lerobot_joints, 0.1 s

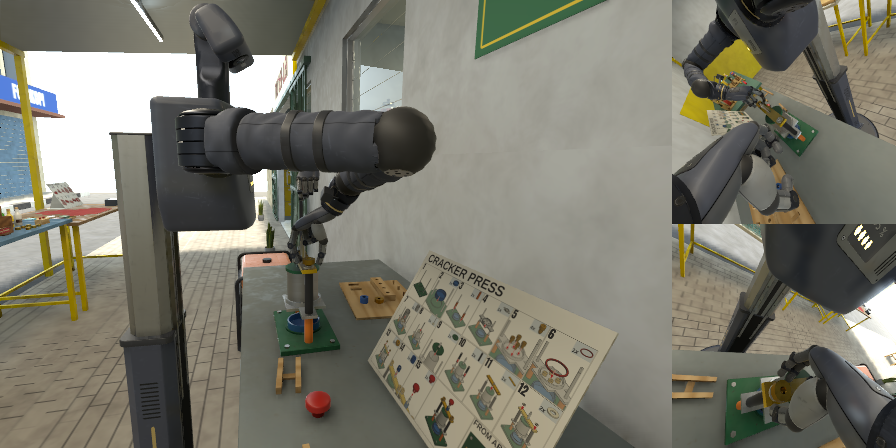R joints 91 36 -105 128 -65 59 113, 259 -55 234, 1 0 -100, -84 54 0, 40, tips 13 19 124, 24 74 126, 6 74 125, -10 41 58, -22 41 53. L joints 116 97 -108 124 128 -90 -77, 289 332 332, 0 0 -100, 30 95 0, 20, tips 16 -22 107, 17 -72 108, 6 -43 74, -10 -40 66, -21 -39 60. Torso joints 848. Base. Camera 162 -871 466, 20 97 -17, 98 -20 1
{"right_j1.pos": 90.5, "right_j2.pos": 35.6, "right_j3.pos": -105.0, "right_j4.pos": 127.6, "right_j5.pos": -64.5, "right_j6.pos": 59.4, "right_j7.pos": 112.6, "right_grip.pos": 42, "right_thumb_x.pos": 13.3, "right_thumb_y.pos": 19.1, "right_thumb_z.pos": 124.1, "right_index_x.pos": 23.5, "right_index_y.pos": 74.4, "right_index_z.pos": 125.6, "right_middle_x.pos": 5.6, "right_middle_y.pos": 73.9, "right_middle_z.pos": 125.0, "right_ring_x.pos": -9.9, "right_ring_y.pos": 40.7, "right_ring_z.pos": 58.4, "right_little_x.pos": -22.0, "right_little_y.pos": 40.9, "right_little_z.pos": 52.8, "left_j1.pos": 115.7, "left_j2.pos": 96.8, "left_j3.pos": -108.2, "left_j4.pos": 124.2, "left_j5.pos": 128.0, "left_j6.pos": -89.9, "left_j7.pos": -76.8, "left_grip.pos": 21, "left_thumb_x.pos": 16.5, "left_thumb_y.pos": -22.4, "left_thumb_z.pos": 106.5, "left_index_x.pos": 16.8, "left_index_y.pos": -71.5, "left_index_z.pos": 107.7, "left_middle_x.pos": 6.3, "left_middle_y.pos": -43.3, "left_middle_z.pos": 74.4, "left_ring_x.pos": -10.1, "left_ring_y.pos": -40.2, "left_ring_z.pos": 65.7, "left_little_x.pos": -21.3, "left_little_y.pos": -39.2, "left_little_z.pos": 59.8, "t1.pos": 848.2, "forward.pos": 0.0, "left.pos": 0.0, "turn_left.pos": 0.0}

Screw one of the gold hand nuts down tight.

{"right_j1.pos": 89.7, "right_j2.pos": 26.0, "right_j3.pos": -103.0, "right_j4.pos": 121.5, "right_j5.pos": -59.8, "right_j6.pos": 74.2, "right_j7.pos": 93.0, "right_grip.pos": 45, "right_thumb_x.pos": 14.4, "right_thumb_y.pos": 17.8, "right_thumb_z.pos": 124.0, "right_index_x.pos": 23.5, "right_index_y.pos": 75.6, "right_index_z.pos": 125.5, "right_middle_x.pos": 6.6, "right_middle_y.pos": 75.9, "right_middle_z.pos": 125.0, "right_ring_x.pos": -10.0, "right_ring_y.pos": 40.7, "right_ring_z.pos": 62.2, "right_little_x.pos": -21.0, "right_little_y.pos": 38.9, "right_little_z.pos": 57.8, "left_j1.pos": 115.8, "left_j2.pos": 97.0, "left_j3.pos": -108.0, "left_j4.pos": 124.4, "left_j5.pos": 128.0, "left_j6.pos": -90.0, "left_j7.pos": -76.7, "left_grip.pos": 21, "left_thumb_x.pos": 16.7, "left_thumb_y.pos": -22.1, "left_thumb_z.pos": 105.9, "left_index_x.pos": 16.1, "left_index_y.pos": -71.7, "left_index_z.pos": 107.5, "left_middle_x.pos": 6.3, "left_middle_y.pos": -43.4, "left_middle_z.pos": 74.8, "left_ring_x.pos": -10.2, "left_ring_y.pos": -40.1, "left_ring_z.pos": 65.7, "left_little_x.pos": -20.8, "left_little_y.pos": -39.3, "left_little_z.pos": 59.2, "t1.pos": 848.1, "forward.pos": 0.1, "left.pos": 0.0, "turn_left.pos": 0.0}
